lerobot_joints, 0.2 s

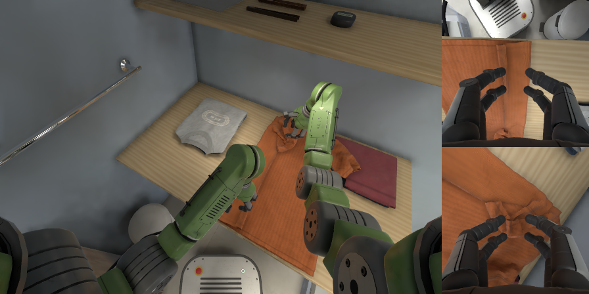R joints 16 37 8 66 147 125 121, 659 -318 109, 22 13 -97, 97 2 23, 33, tips 18 -24 147, 18 25 147, -18 24 147, -18 -24 147. L joints -46 -33 85 64 116 153 41, 330 -57 131, 0 0 -100, 51 86 0, 32, tips 18 24 147, 18 -24 146, -18 -24 146, -18 24 146. Torso joints 699. Base. Head 0 54. Camera 106 -1 755, 58 0 -81, 0 -100 0
{"right_j1.pos": 16.2, "right_j2.pos": 36.8, "right_j3.pos": 8.2, "right_j4.pos": 66.2, "right_j5.pos": 147.0, "right_j6.pos": 125.1, "right_j7.pos": 120.8, "right_grip.pos": 26, "right_thumb_x.pos": 18.5, "right_thumb_y.pos": -24.0, "right_thumb_z.pos": 146.6, "right_index_x.pos": 18.4, "right_index_y.pos": 24.5, "right_index_z.pos": 146.5, "right_middle_x.pos": -18.4, "right_middle_y.pos": 23.9, "right_middle_z.pos": 146.6, "right_ring_x.pos": -18.4, "right_ring_y.pos": -23.6, "right_ring_z.pos": 147.0, "left_j1.pos": -45.6, "left_j2.pos": -33.2, "left_j3.pos": 84.6, "left_j4.pos": 63.5, "left_j5.pos": 115.8, "left_j6.pos": 153.0, "left_j7.pos": 40.8, "left_grip.pos": 25, "left_thumb_x.pos": 18.3, "left_thumb_y.pos": 24.0, "left_thumb_z.pos": 146.8, "left_index_x.pos": 18.4, "left_index_y.pos": -24.1, "left_index_z.pos": 146.5, "left_middle_x.pos": -18.4, "left_middle_y.pos": -24.1, "left_middle_z.pos": 146.4, "left_ring_x.pos": -18.4, "left_ring_y.pos": 23.9, "left_ring_z.pos": 146.5, "t1.pos": 698.6, "forward.pos": 0.0, "left.pos": 0.0, "turn_left.pos": 0.0, "pan.pos": -0.1, "tilt.pos": 54.4}

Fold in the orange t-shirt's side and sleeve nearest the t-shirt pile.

{"right_j1.pos": 17.0, "right_j2.pos": 36.9, "right_j3.pos": 7.1, "right_j4.pos": 66.6, "right_j5.pos": 150.3, "right_j6.pos": 123.0, "right_j7.pos": 130.2, "right_grip.pos": 25, "right_thumb_x.pos": 18.5, "right_thumb_y.pos": -23.8, "right_thumb_z.pos": 146.5, "right_index_x.pos": 18.4, "right_index_y.pos": 24.8, "right_index_z.pos": 146.9, "right_middle_x.pos": -18.4, "right_middle_y.pos": 24.4, "right_middle_z.pos": 146.7, "right_ring_x.pos": -18.4, "right_ring_y.pos": -23.7, "right_ring_z.pos": 146.9, "left_j1.pos": -45.6, "left_j2.pos": -33.2, "left_j3.pos": 84.6, "left_j4.pos": 63.5, "left_j5.pos": 115.8, "left_j6.pos": 153.0, "left_j7.pos": 40.8, "left_grip.pos": 26, "left_thumb_x.pos": 18.3, "left_thumb_y.pos": 23.9, "left_thumb_z.pos": 146.8, "left_index_x.pos": 18.4, "left_index_y.pos": -24.3, "left_index_z.pos": 146.4, "left_middle_x.pos": -18.4, "left_middle_y.pos": -23.9, "left_middle_z.pos": 146.4, "left_ring_x.pos": -18.4, "left_ring_y.pos": 24.1, "left_ring_z.pos": 146.1, "t1.pos": 698.6, "forward.pos": 0.1, "left.pos": 0.0, "turn_left.pos": 0.0, "pan.pos": -0.1, "tilt.pos": 54.4}
